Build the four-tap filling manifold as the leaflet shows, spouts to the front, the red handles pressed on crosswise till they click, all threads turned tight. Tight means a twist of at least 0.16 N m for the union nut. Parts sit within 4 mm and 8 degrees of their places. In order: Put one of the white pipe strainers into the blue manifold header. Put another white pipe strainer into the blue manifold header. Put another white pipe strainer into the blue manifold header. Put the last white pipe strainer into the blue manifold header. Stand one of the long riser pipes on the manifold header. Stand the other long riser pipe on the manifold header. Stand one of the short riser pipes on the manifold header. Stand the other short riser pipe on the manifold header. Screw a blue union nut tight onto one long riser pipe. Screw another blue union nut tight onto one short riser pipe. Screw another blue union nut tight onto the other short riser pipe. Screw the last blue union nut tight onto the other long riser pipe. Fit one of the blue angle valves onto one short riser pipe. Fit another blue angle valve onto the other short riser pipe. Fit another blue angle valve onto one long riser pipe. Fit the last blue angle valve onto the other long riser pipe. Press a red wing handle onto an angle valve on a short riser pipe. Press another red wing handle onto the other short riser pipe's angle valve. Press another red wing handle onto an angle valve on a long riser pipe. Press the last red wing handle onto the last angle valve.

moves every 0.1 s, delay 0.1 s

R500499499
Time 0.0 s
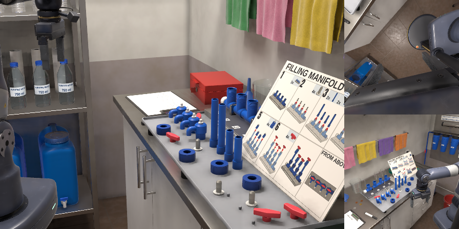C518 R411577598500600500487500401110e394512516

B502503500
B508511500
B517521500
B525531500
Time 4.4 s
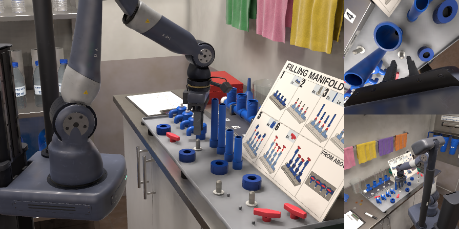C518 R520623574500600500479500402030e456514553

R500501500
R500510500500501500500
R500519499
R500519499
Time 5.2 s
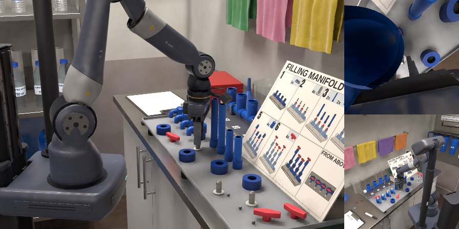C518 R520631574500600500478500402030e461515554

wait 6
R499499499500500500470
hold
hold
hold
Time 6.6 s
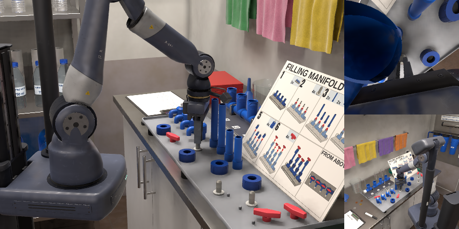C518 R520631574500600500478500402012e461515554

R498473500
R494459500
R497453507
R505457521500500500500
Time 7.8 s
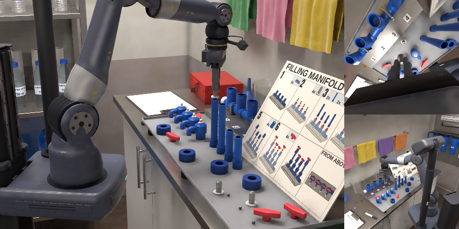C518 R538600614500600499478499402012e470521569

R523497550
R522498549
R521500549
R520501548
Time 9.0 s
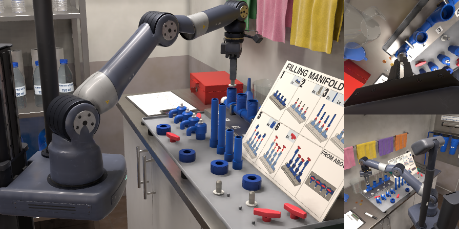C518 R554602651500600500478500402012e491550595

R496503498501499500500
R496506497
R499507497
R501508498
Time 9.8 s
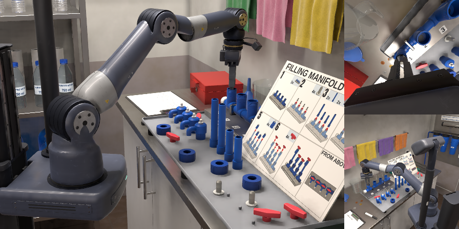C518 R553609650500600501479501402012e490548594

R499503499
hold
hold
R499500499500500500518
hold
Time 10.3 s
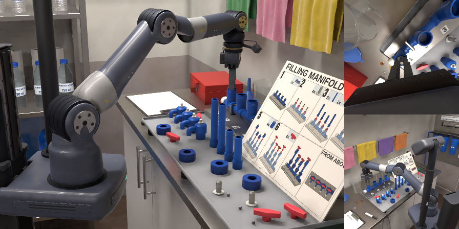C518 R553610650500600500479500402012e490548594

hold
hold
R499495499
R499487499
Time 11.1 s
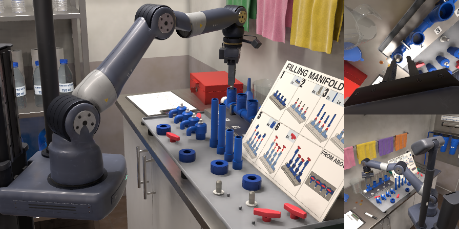C518 R551604643500600501479501402030e485539587

R487502453500495500500
R488512455500493500500
R488520458500491500500
R489524460499491500500
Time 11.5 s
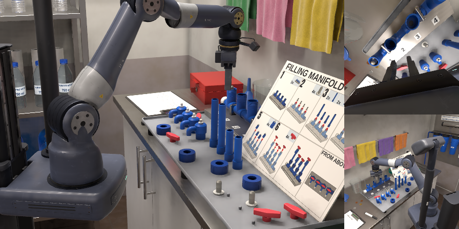C518 R546607624500600501488501401030e478528575

R490525461499494500500
R490525464500497500500
R491523469
R493520477
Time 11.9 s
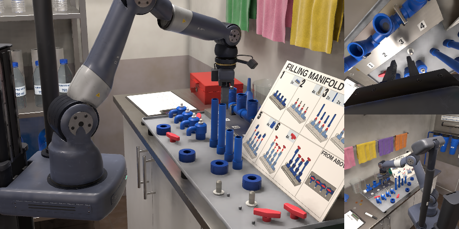C518 R542618608500600501496501400030e475524568

R496514485
hold
R499500498
hold
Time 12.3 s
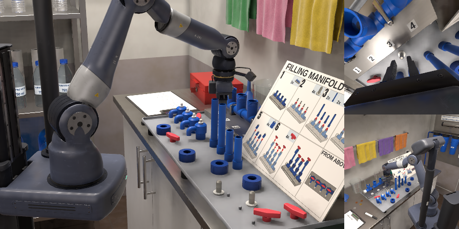C518 R540623603500600501496501400030e475524567

hold
R499510499
R499520499
R499520499
R499513499
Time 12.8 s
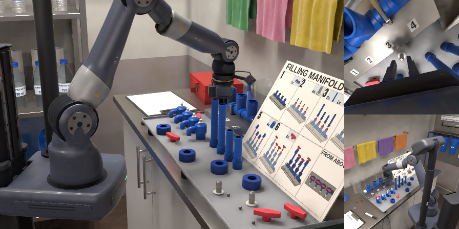C518 R540629603500600500496500400030e478525568

R499506499
hold
hold
hold
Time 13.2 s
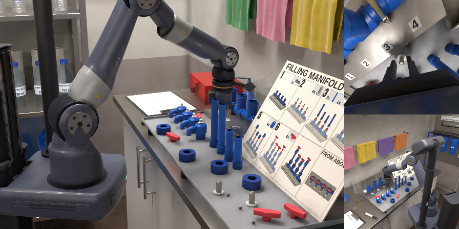C518 R540631603500600500496500400030e478526569

R499499499500500500470
hold
hold
hold
hold
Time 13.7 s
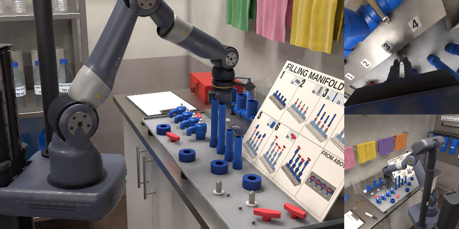C518 R540631603500600500496500400012e478526569

hold
R500494499
R500486499
R502475504
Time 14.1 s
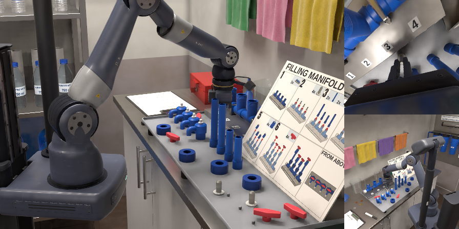C518 R540629603500600500496500400012e477525568

R506465512
R511460519
R514459523
R516462526
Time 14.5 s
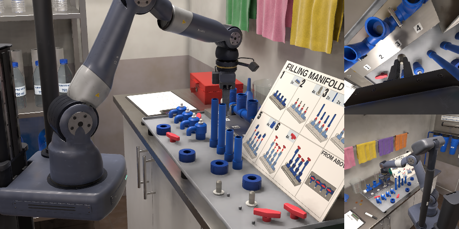C518 R545613610500600500496500400012e476525570

R518465530
R521472531
R523480533
R522491531
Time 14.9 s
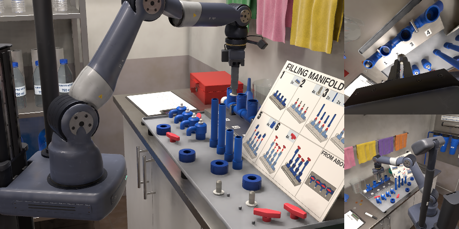C518 R554600624500600500496500400012e484533578

R517504523500500499500
R510508514
R503504506
hold
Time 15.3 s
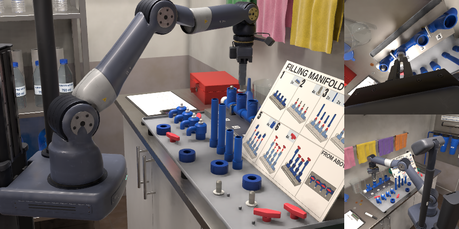C518 R559602631500600500496500400012e489540583

R499499499
hold
R499501499
R499504499
R499506499
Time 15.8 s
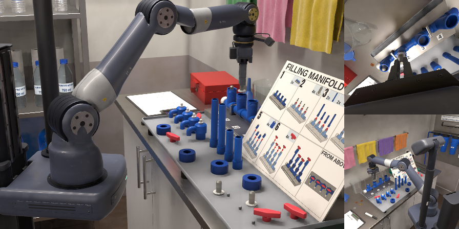C518 R559602631501600500496500400012e489540583

R500508498
R501509498
R500510499
R499511499
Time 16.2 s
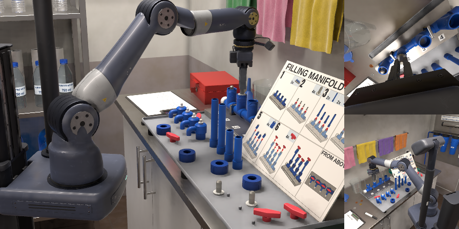C518 R560606631500600500496500400012e490541583

R498511499
R498509499
hold
R499500499
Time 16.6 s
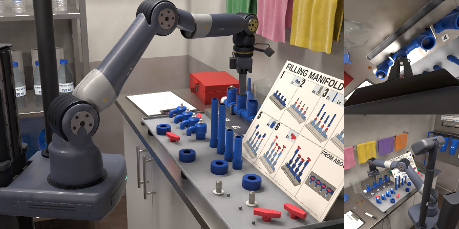C518 R560611631501600500496500400012e490541583

hold
hold
R499500499500500500518
hold
hold
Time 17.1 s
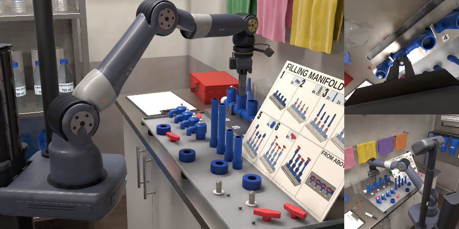C518 R559611631500600500496500400025e490541583

hold
R499496498
R500489499
R499481489
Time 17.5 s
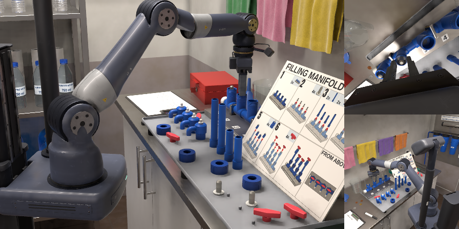C518 R560609631501600500496500400030e490541583

R497480470
R495482454
R493488448
R491493447
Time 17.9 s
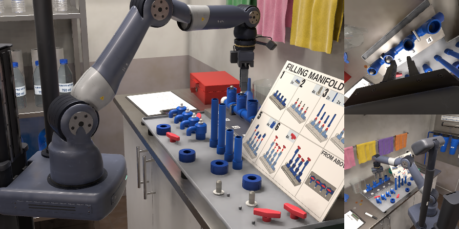C518 R558602614501600500496500400030e484531573

R490496447
R489498445
R489500446
R488503446
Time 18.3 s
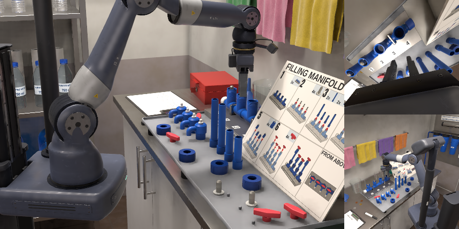C518 R553601591501600500496500400030e476523561

R487504447
R486506447
R486507447
R485508447
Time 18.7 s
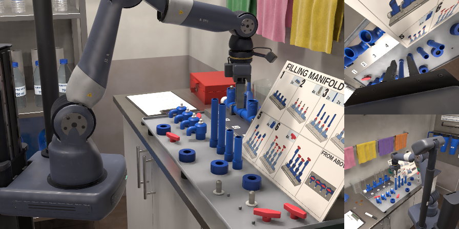C518 R548604568501600500496500400030e469518552

R485509449
R485511448
R486512448
R486512449
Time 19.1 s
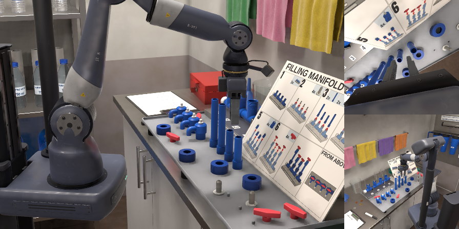C518 R541609546500600500496500400030e464516545

R485513449
R485514449
R486514449499500501500
R486515450
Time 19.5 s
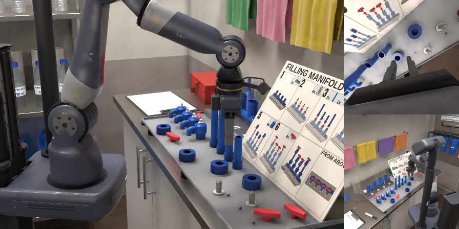C518 R535615524500600500496500400030e463515539

R487516453
R489515461
R491515469
R495511480
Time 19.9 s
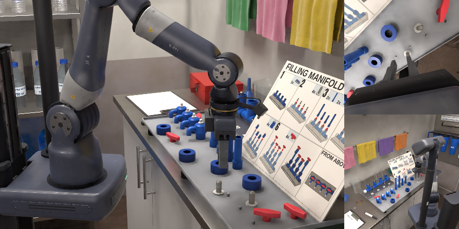C518 R530622507499600500496500400030e465517533

R498505491
hold
hold
hold
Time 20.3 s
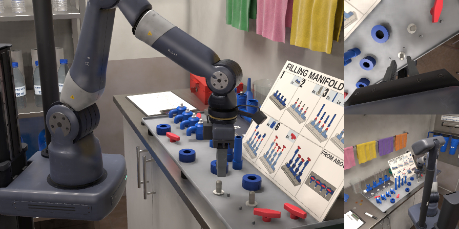C518 R529623505500600500496500400030e465517532

hold
R498511500
R497521500
R497520500
R498513500
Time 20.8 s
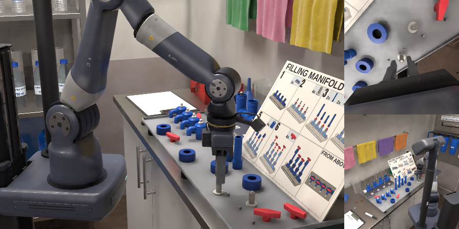C518 R529630505499600500496500400030e468519531

hold
R499501500
hold
hold
R500500500500500500470
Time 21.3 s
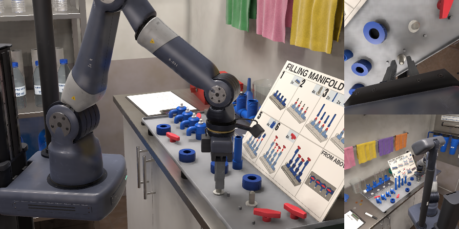C518 R529632505500600500496499400030e469519530

hold
hold
hold
hold
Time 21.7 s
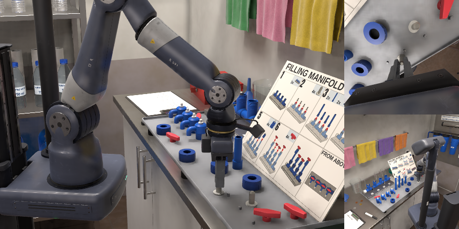C518 R529632505499600499496499400012e469519530

hold
R499494500
R499486500
R501477508
R504470523
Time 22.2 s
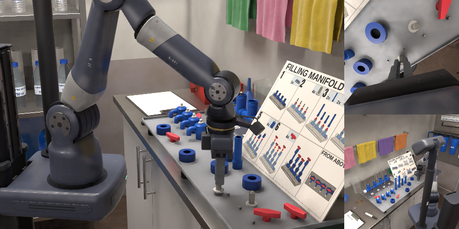C518 R529628506500600499496499400012e466517532

R507467536
R508469542
R509472544
R511474545
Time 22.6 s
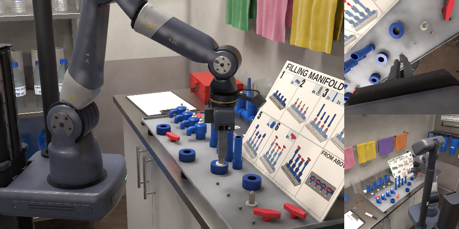C518 R532614521500600499496499400012e460515540

R513477547
R514480548
R515484547
R516486549
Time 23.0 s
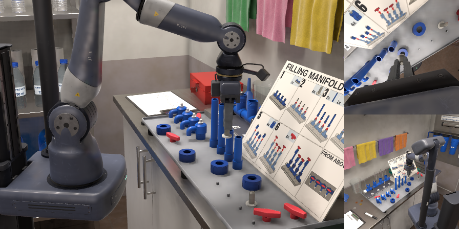C518 R538605541500600499496499400012e461515545

R517488549
R517490549
R518493549
R519495549
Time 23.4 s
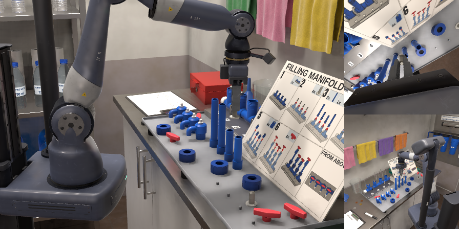C518 R546600563499600499496499400012e468517551

R519497548
R519499548
R519500548
R518500548
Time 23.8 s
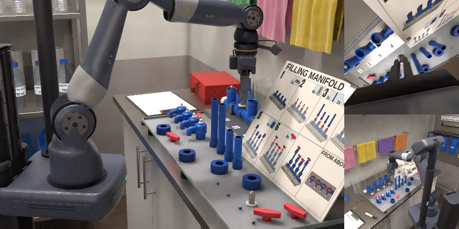C518 R555599584499600499496499400012e478523560

R518501548
R517502545
R514504540
R510506531
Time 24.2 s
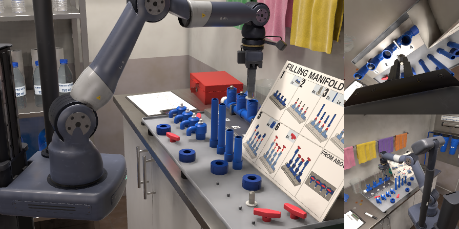C518 R563600605499600499496499400012e488533571

R506506519
R502503508
hold
R499498499501500499500
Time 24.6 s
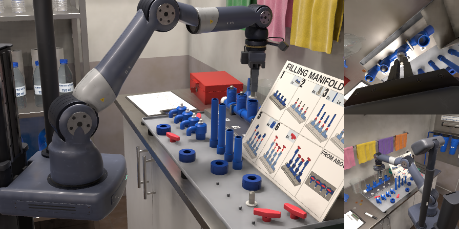C518 R566602612500600499496499400012e491536574

R499499499
hold
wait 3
R499498498
hold
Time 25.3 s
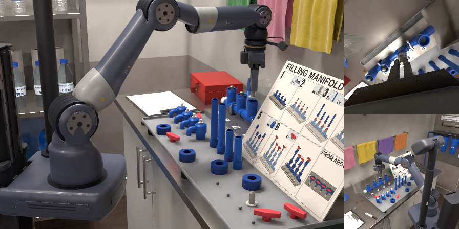C518 R566602612500600500496500400012e490536574

hold
hold
R498503499
R497506499
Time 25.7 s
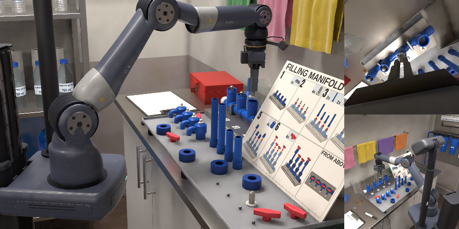C518 R566602612500600500496500400012e490536574

R499508499
R501508499
R500510498
R498510499
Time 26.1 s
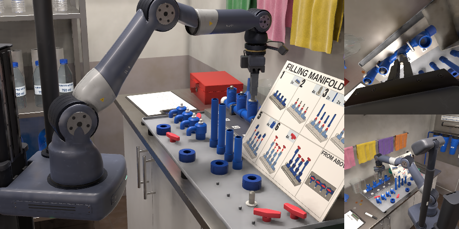C518 R566607612500600500496500400012e491536574

R498510499
R498510499
R499506499
hold
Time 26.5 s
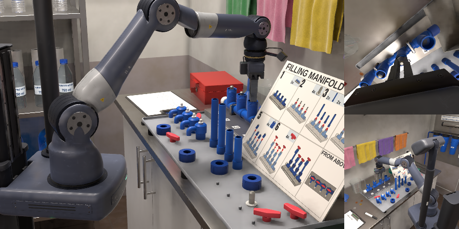C518 R566611612500600500496500400012e491537574

hold
R499500499500500500518
hold
hold
